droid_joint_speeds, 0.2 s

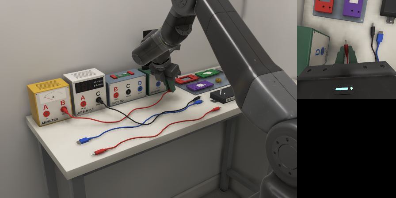R joints 6 65 56 -30 54 86, 746 -223 43, 11 -41 -90, -97 -25 -1, 11. Torso joints 456. Camera -175 514 535, 75 -51 -42, -57 -82 0

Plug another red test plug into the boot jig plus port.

[-0.07, -0.54, 0.58, 0.06, -0.35, -0.72, 1.00, -0.001]
